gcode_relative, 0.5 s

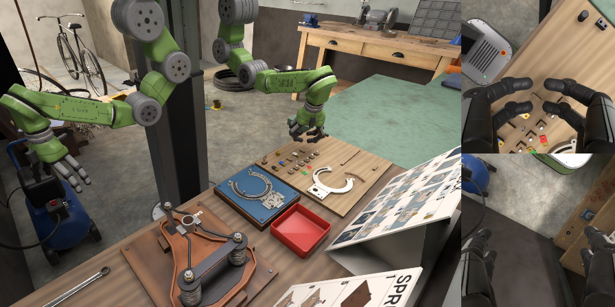R 69 -525 845, 0 0 -100, 87 50 0, 126, tips 18 -74 147, 18 74 147, -18 74 147, -18 -74 147. L 442 202 857, -16 20 -97, 78 63 0, 13, tips 18 14 130, 18 -15 131, -18 -14 130, -18 14 131. Base. Camera 838 -564 1365, -59 57 -58, 69 72 1

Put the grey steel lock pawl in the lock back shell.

T1 G91 G1 X0.0 Y0.3 Z0.2
T2 G91 G1 X-2.5 Y104.3 Z-0.4 A2.8 B2.3 C38.1 S12.9
